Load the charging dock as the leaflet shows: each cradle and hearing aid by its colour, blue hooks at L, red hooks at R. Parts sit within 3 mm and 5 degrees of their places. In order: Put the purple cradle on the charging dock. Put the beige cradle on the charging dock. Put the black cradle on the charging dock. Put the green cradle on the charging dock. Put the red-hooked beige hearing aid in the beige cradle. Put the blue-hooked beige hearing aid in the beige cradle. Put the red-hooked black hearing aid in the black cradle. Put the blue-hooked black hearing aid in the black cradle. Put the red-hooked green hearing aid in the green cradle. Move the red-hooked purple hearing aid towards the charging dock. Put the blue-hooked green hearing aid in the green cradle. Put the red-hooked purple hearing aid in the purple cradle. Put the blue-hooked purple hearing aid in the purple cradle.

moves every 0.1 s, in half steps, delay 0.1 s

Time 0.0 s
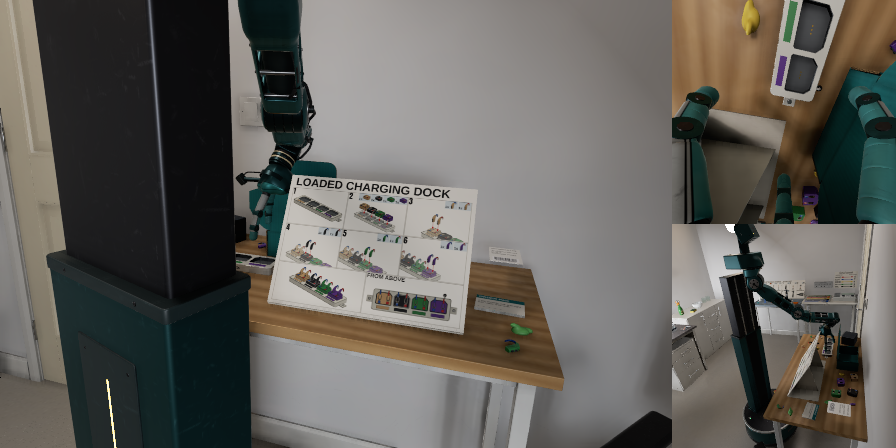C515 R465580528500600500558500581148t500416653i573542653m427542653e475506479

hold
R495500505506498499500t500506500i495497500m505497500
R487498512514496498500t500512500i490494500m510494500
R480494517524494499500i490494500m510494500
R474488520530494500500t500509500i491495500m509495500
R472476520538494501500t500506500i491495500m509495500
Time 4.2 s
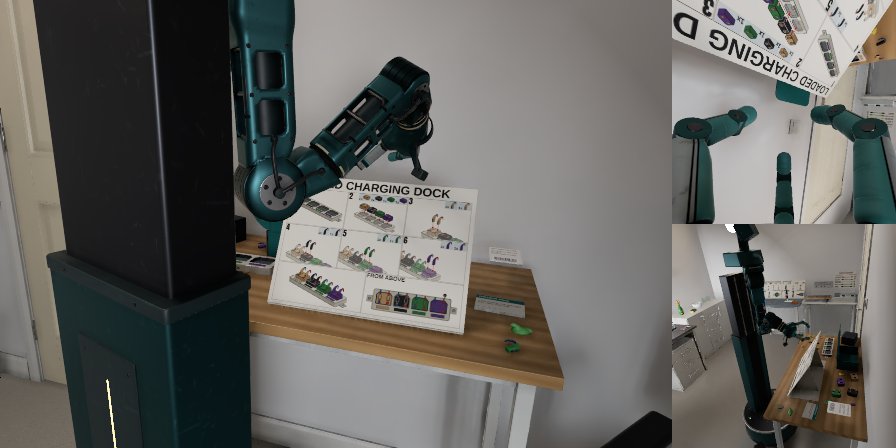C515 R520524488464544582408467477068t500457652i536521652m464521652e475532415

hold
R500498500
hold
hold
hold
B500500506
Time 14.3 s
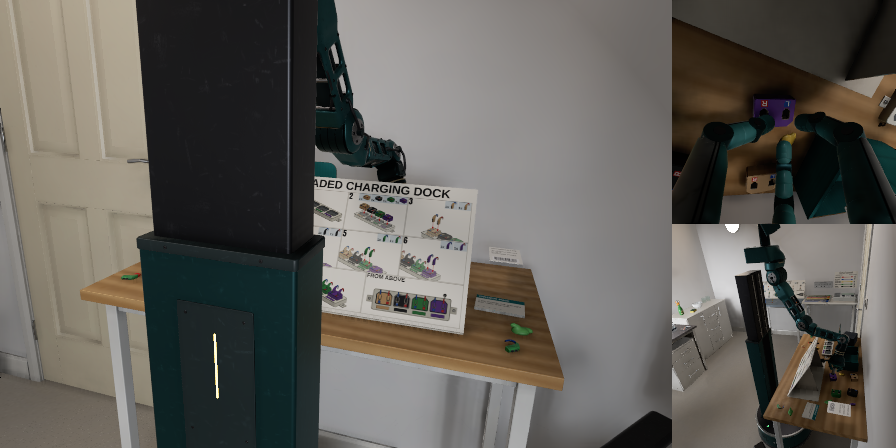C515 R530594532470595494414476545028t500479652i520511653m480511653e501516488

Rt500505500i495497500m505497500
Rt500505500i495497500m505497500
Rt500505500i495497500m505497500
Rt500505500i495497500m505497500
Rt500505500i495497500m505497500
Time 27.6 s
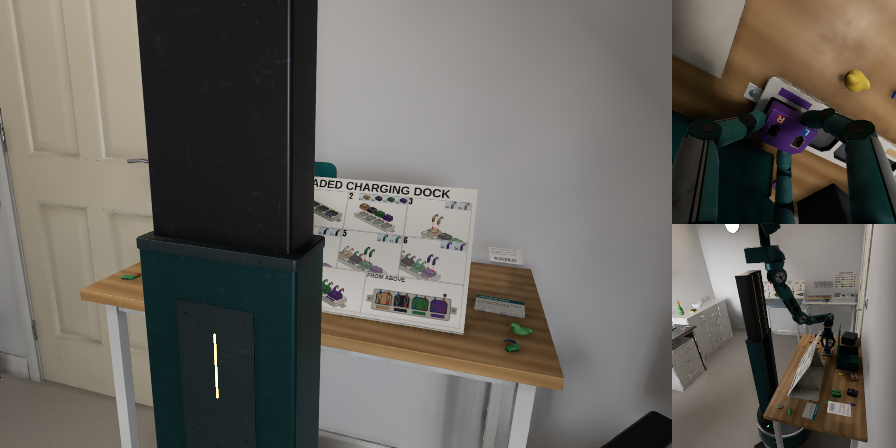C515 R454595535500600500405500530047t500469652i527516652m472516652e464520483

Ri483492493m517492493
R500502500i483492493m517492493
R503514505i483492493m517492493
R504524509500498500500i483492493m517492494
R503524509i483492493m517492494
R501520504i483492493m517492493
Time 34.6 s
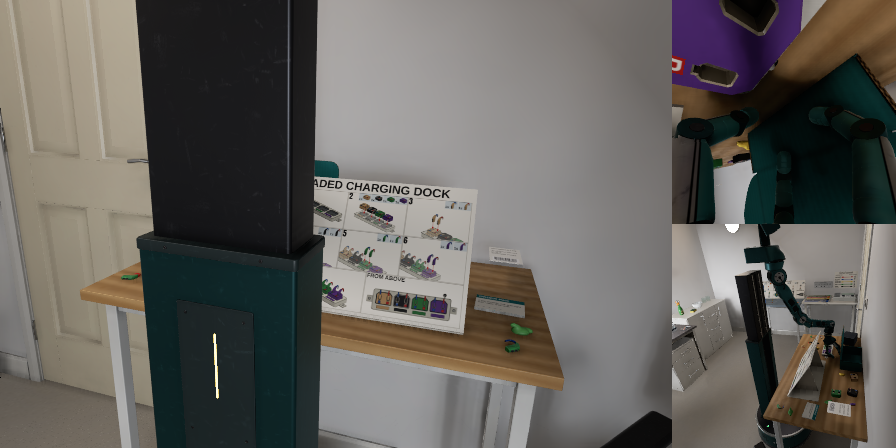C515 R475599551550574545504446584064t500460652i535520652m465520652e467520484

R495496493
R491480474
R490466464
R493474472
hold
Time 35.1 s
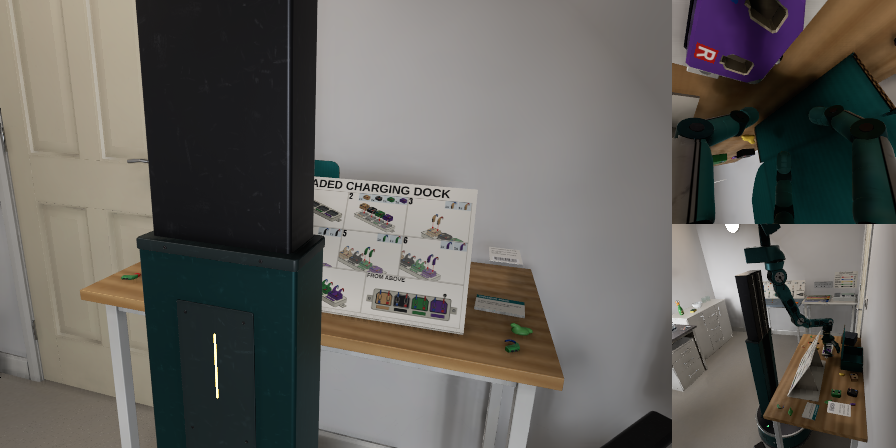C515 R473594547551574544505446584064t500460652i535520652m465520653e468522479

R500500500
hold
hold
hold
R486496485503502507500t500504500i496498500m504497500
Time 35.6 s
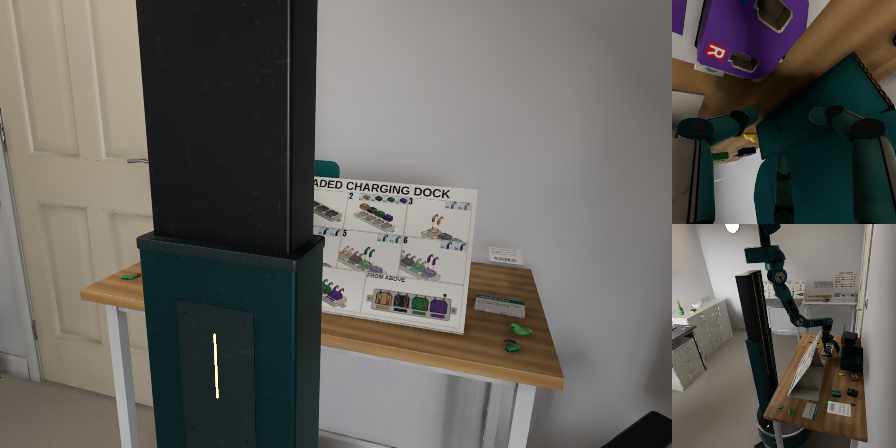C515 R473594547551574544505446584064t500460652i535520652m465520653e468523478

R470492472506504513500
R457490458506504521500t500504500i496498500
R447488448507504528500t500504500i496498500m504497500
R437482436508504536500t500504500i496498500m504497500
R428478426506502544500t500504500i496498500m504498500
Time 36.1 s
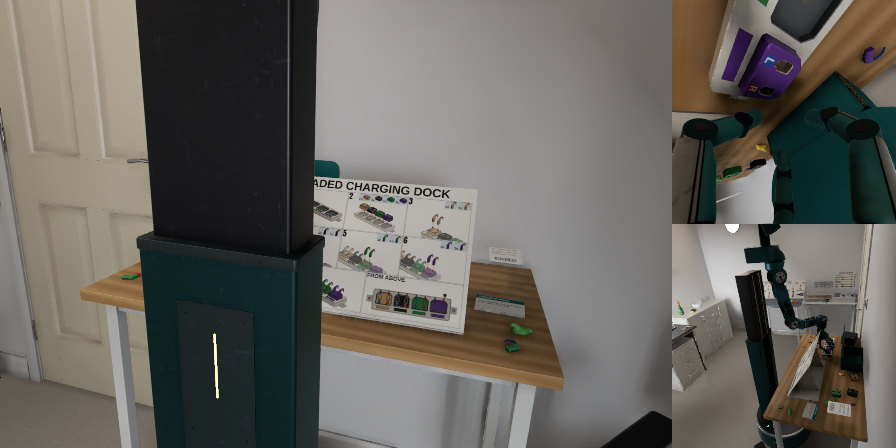C515 R464592539541579546515444581054t500465652i531518652m470518652e471526468

R431476422506500548500t500504500i496498500m504497500
R438474426506500546500t500504500i496498500m504498500
R445476435503500541500t500504500i496498500m504498500
R453480445500498535500t500504500i496498500m504497500
R463484457499498526500t500504500i496498500m504498500
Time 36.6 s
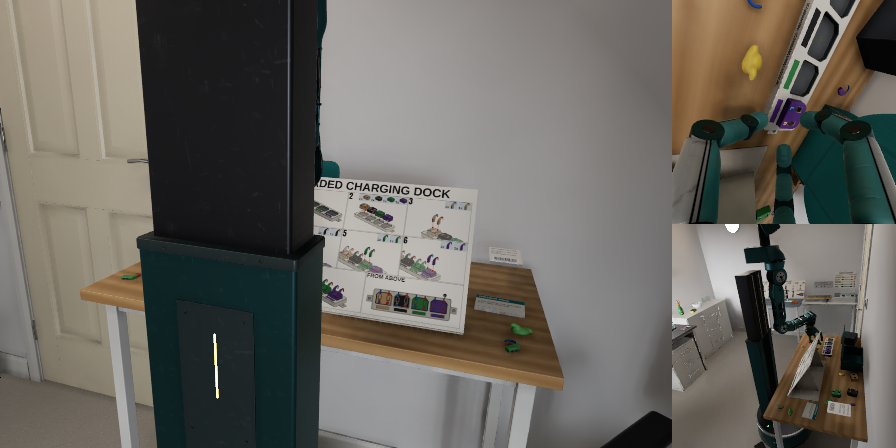C515 R444585519506586551539451578040t500471652i525514652m476514652e481528448

R474486467500500520500t500504500i496498500m504497500
R485492481t500504500i496498500m504497500
Rt500504500i496498500m504497500
Rt500504500i496498500m504497500
Rt500504500i496498500m504497500
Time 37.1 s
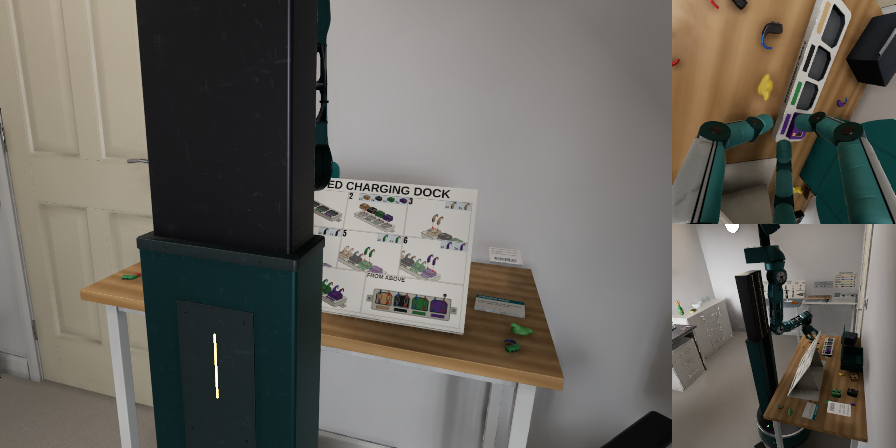C515 R439583513496586551544456578027t500478652i519511652m482510653e485527442

Rt500504500i496498500m505497500
Rt500504500i496497500m505497500
Rt500504500i496497500m505497500
Rt500504501i496497500m505497500 B503500500
Rt500504501i495497500m505497500 B515500500
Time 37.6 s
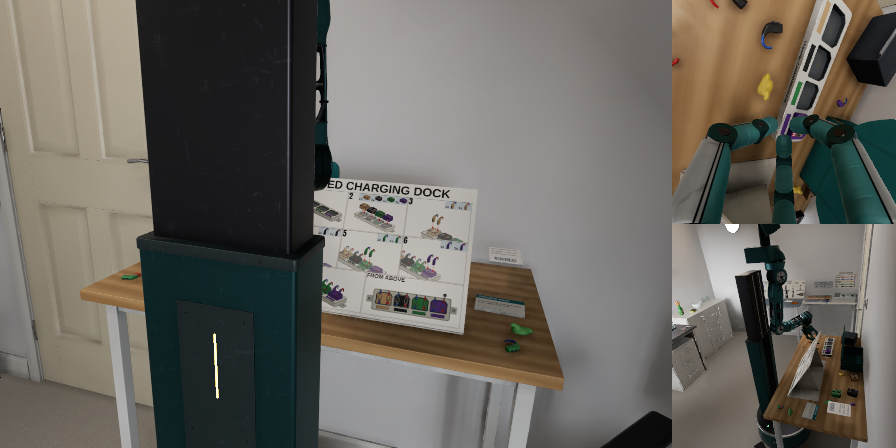C515 R439583513496586551544456578014t500484652i514508653m489507653e485527442

Rt500505500i495497500m505497500 B531500500
Rt500506500i495497500m505497500 B544500500
Rt500506500i495497500 B549500500
Rt500505500i495497500 B547500500
Rt500502499i497498498m504498498 B536500499
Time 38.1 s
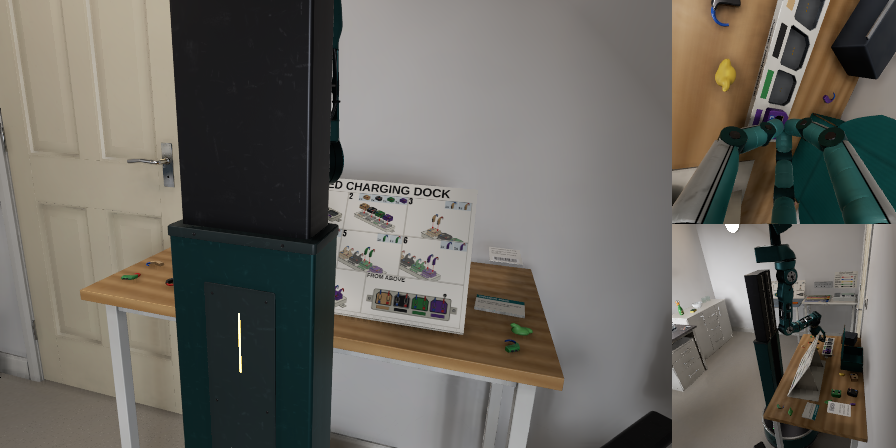C515 R445583532496586551544456578001t500491653i508505654m493504654e490527457

Rt500505497i493496496m507496496 B519500499
Rt500505497
Rm507496496
Rt500505498
hold
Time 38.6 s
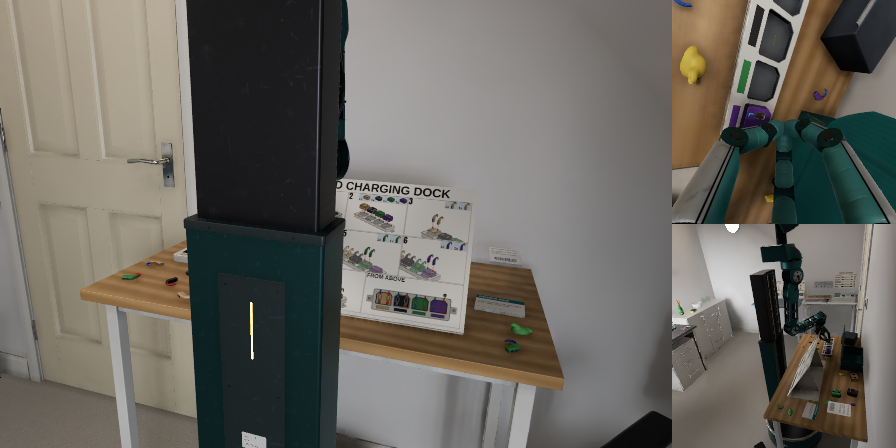C515 R447583537496586551544456578000t500492653i507504653m494504653e493527467

hold
hold
hold
hold
Ri494497497
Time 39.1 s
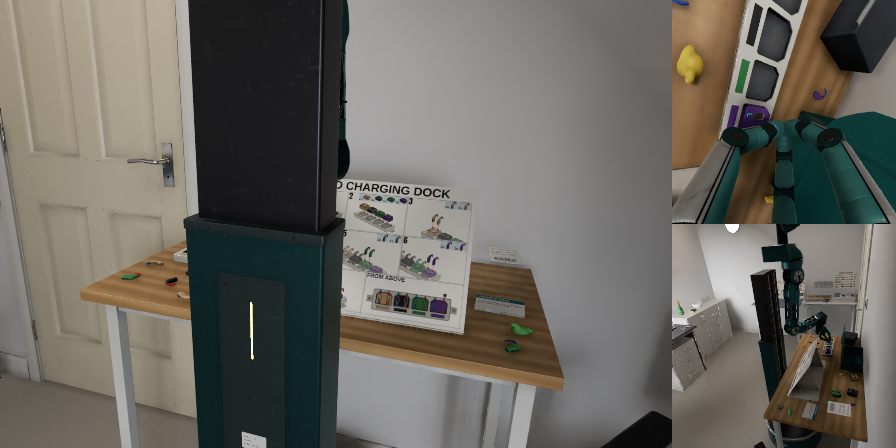C515 R448583538496586551544456578000t500492653i507504653m494504653e493527467

Rt500504498
R502500502500504502500m506496496
R505494505497514506500
R508486503494524509500
R510478502491534515500
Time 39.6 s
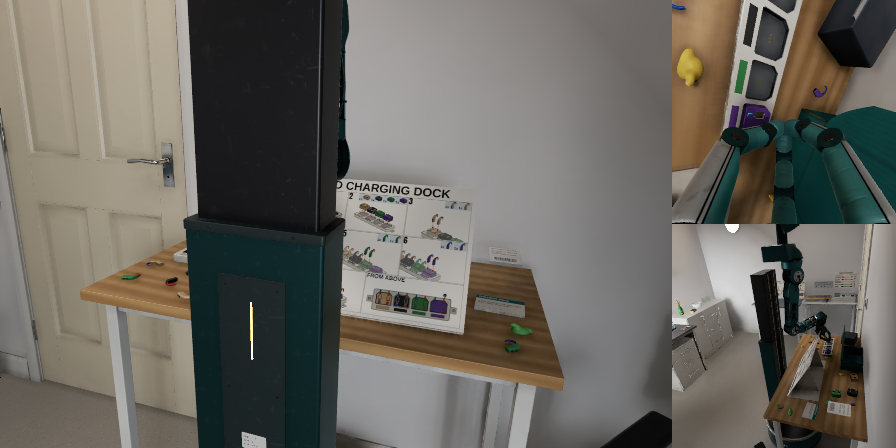C515 R448582538497587550551458575000t500492653i507504653m494504653e493527466

R514474502489544518500i495497497
R517470507486554522500
R519466509483560525500
R519464507483564527500m506497497
R519462506481564529500
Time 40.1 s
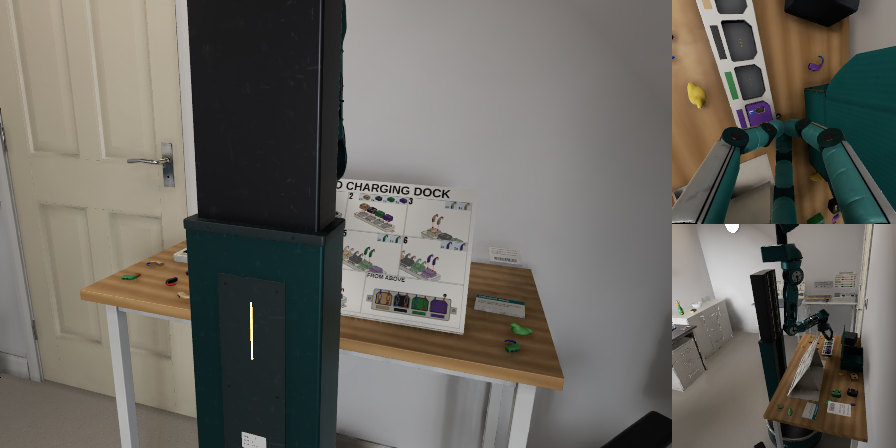C515 R452574539500592539586480547000t500492653i507504653m494504653e492527465

R521462506481562529500
R523462506479562529500
R523462506478562531500
R523460506478560531500t500503498
R525460507476560530500
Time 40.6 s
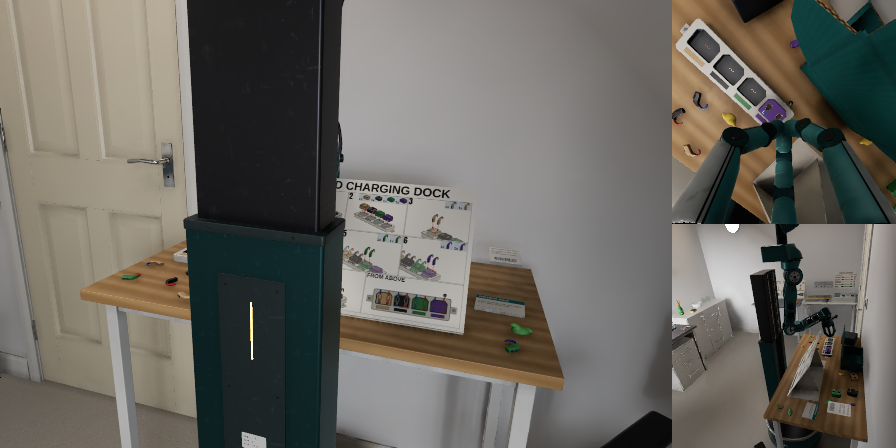C515 R458564540491597522599511492000t500492653i507504653m494504653e490527463

R527460507476558532500
R531458506478558533500
R540454505480558533500
R558446502484556532500m505497497
R578440498496548524500i496497497
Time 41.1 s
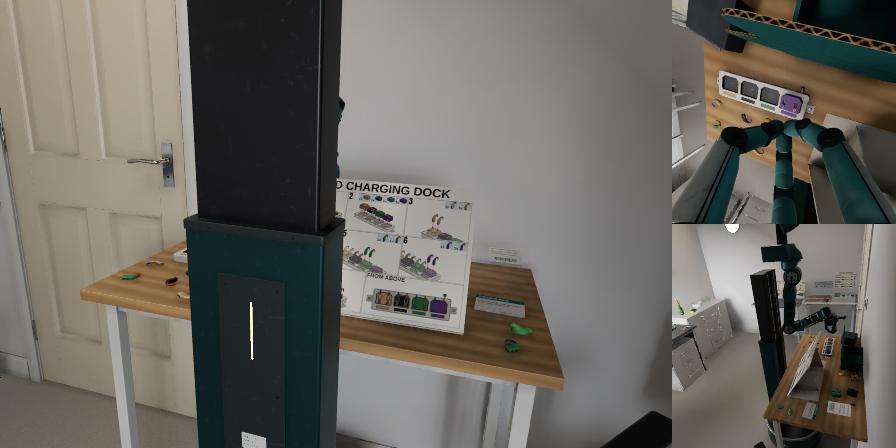C515 R466552541470594513573532440000t500491652i507504653m494504653e486527463

R599444491513532504500
R614452490528516483500
R623464494533504465500
R628476499529496454500
R629488507522494447500m505497497
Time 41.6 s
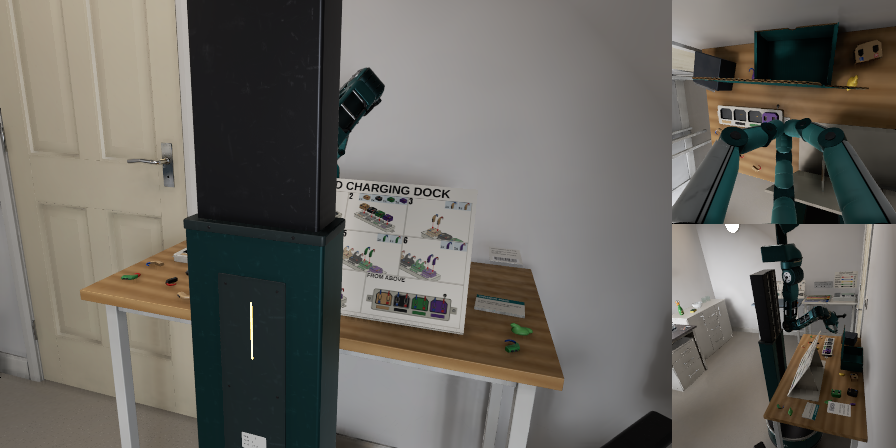C515 R495539540481591536563539433000t500492652i507504653m494504653e479527464

R630498513514492444500
R631510520504492446500
R630520525496492453500
R627530529489492461500
R622538532485488471500
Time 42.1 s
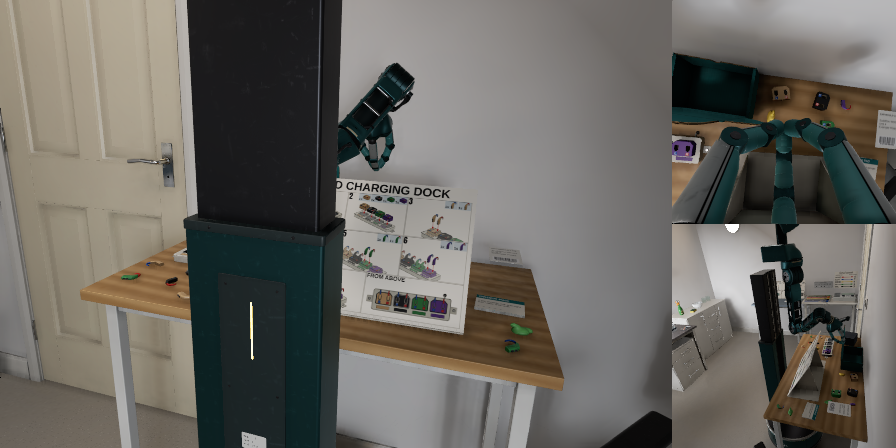C515 R527540543516589542578515439000t500492652i507504653m494504653e488528475

R617550537485482483500
R603564539487474494500
R572580539489464502500
R538594539493456507500i496498497
R499604538492448509500
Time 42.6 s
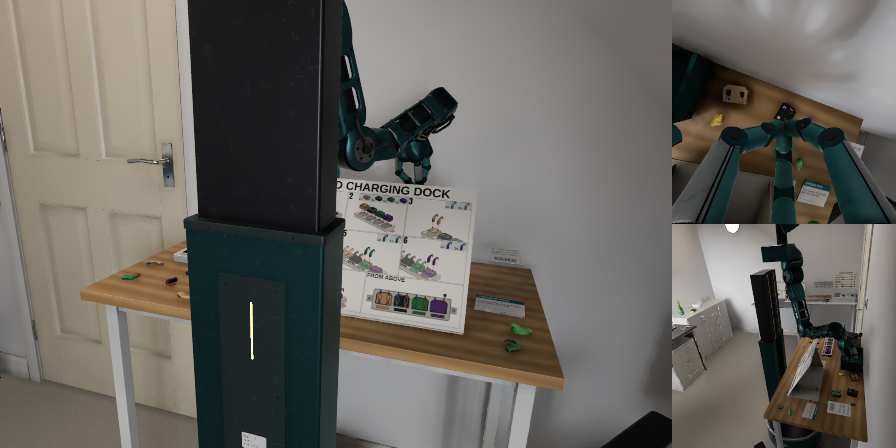C515 R556558553517592536592499460000t500492652i507504653m494504653e508524489

R469604537489444506500m504497497
R445596533484446499500
R434586529483450493500
R431572522484458487500
R438556517486468485500
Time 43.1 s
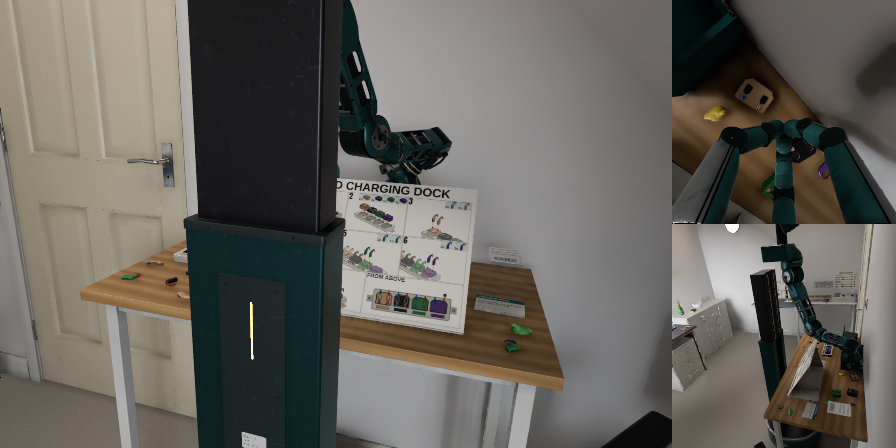C515 R545584562500596527600498507000t500492652i507504652m494504653e515519501

R449544513489476484500
R462530509492482486500
R479516504
hold
hold
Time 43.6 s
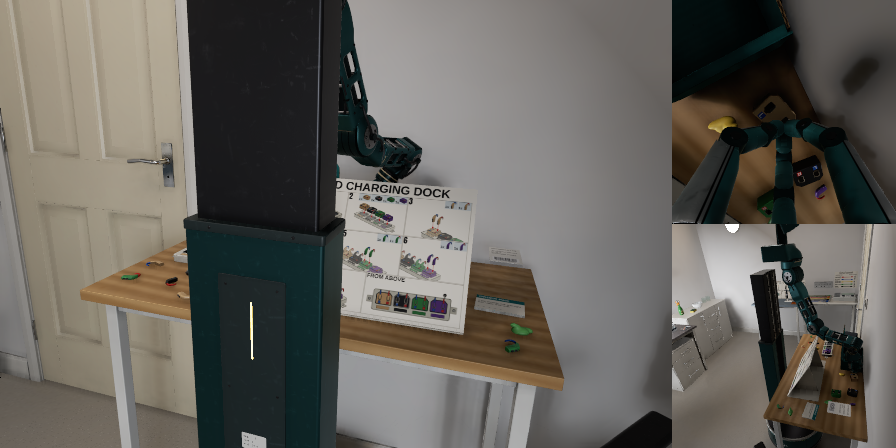C515 R535592565507598521596488524000t500492652i507504652m494504653e510519505

R500514502
R498528502
R496534501
R495534503
R498528502
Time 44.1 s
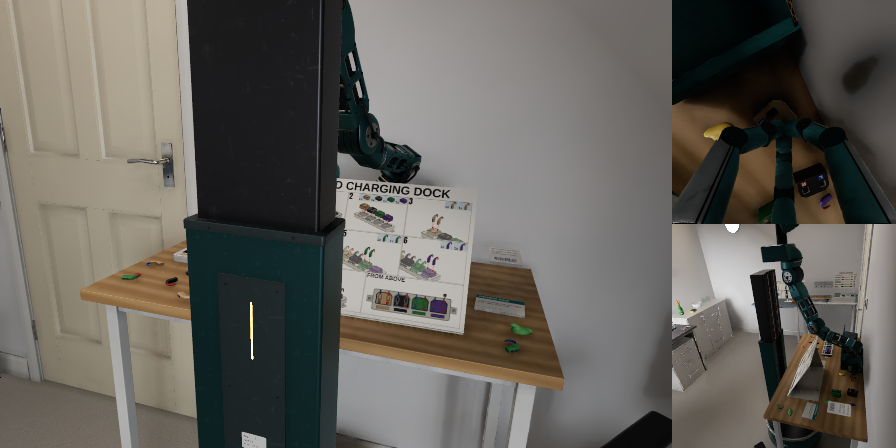C515 R534598565506598521597489523000t500492652i507504652m494504653e511519506

R500520500
R503510496498498498500t500502498
R506508491496500497500t500507496i490494494m510494494
R513508486494500497500t500512494i484491490m516491490
R518508479491502494500t500513494i483490490m517490489
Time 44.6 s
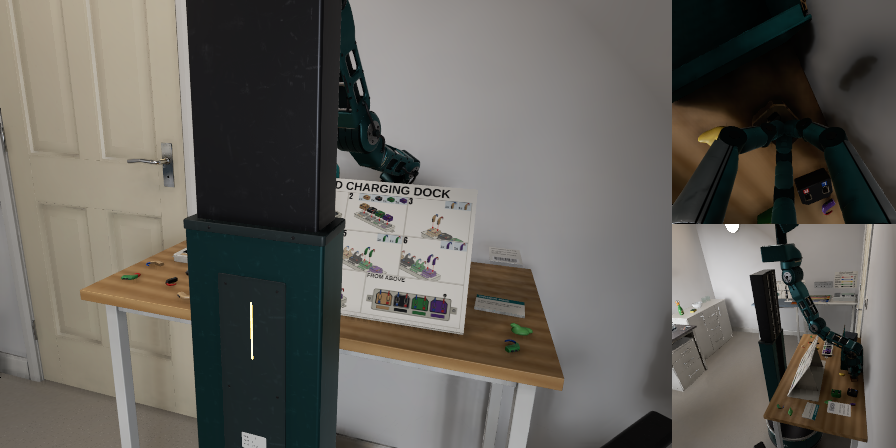C515 R534601565507598520596488524000t500492651i507504652m494503652e511518508

R521506471489502492500i483490490
R524508468487502492500
R526508466485502491500i483490489m518490489
R526508466485502491500
R524508468487502492500
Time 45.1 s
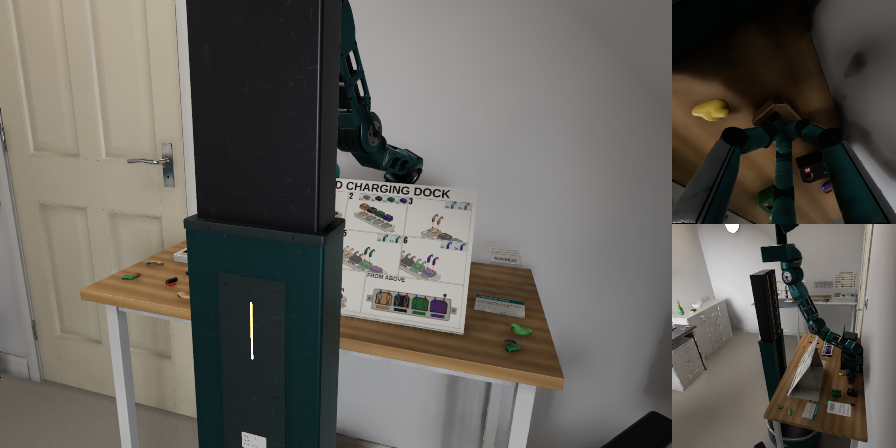C515 R541601557514598510596484524000t500493651i506504652m495503652e512518507

R521508471489502492500t500513493m518489488
R514508478491500494500
R509506485494500497500
R506502491
R503496492
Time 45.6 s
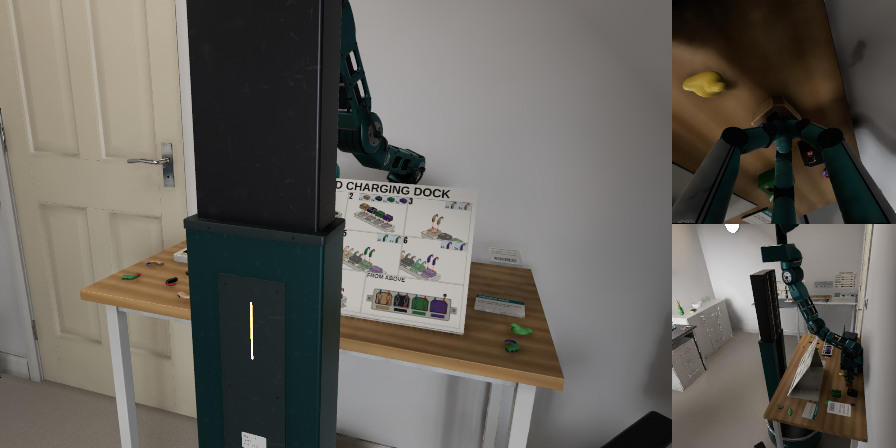C515 R545601553519598504595481525000t500493652i506504652m494503653e512518506

R501486496
R500480498t500513493
R498484500
hold
hold
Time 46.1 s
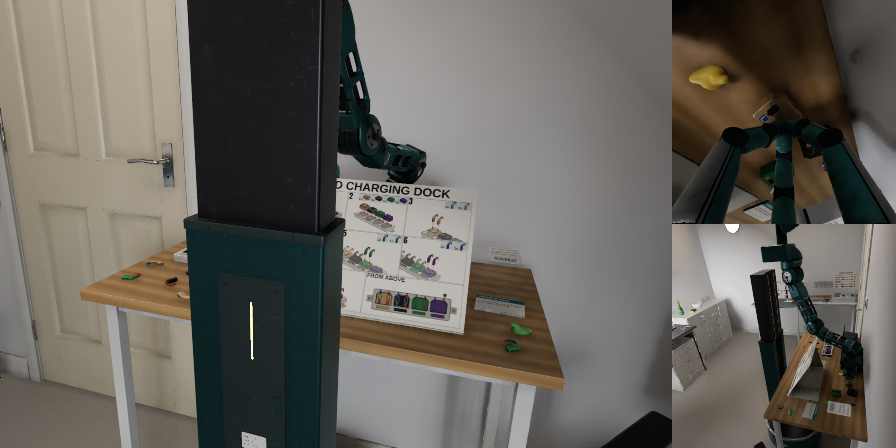C515 R545598552519598504595481525000t500493652i506504652m495503653e511519505

hold
Rt500511494i486492491m515491490
Rt500503498i494497497m506496496
R502500500500504502500t500500499i498499498m503498498
R504498499499512504500t500485501i511507501m489507501
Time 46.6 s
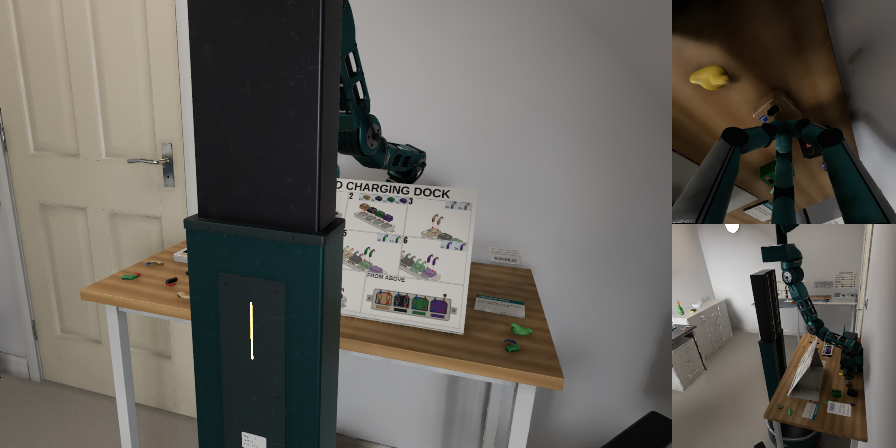C515 R545598552519598503595481525000t500492652i507504653m494503653e511519505

R506496499499522508500t500470501i526515501m475515501
R504494499499528514500t500467500i526515500m474515500
R500492500501528516500i523513499m476514499
R498490502501528516500i512507499
R498490502501526516500t500498500
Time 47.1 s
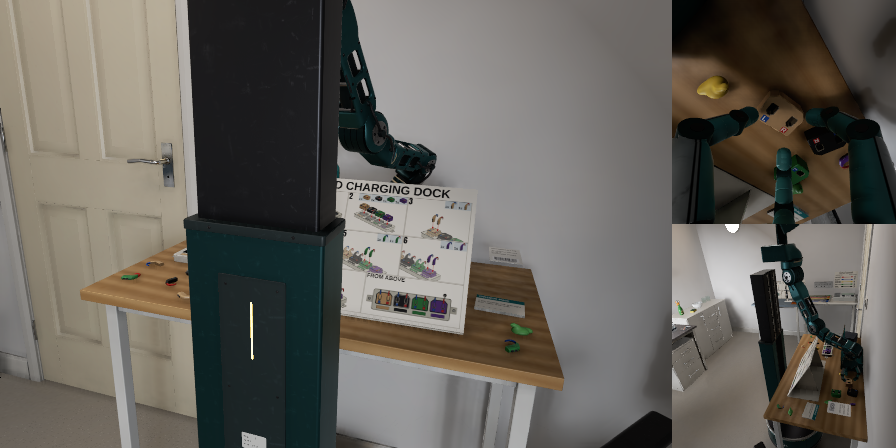C515 R545597552509600500600491504062t500458652i533519653m467519653e515518506

R498492502499522514500m498501500
R498496502500514510500
R500498502
hold
hold
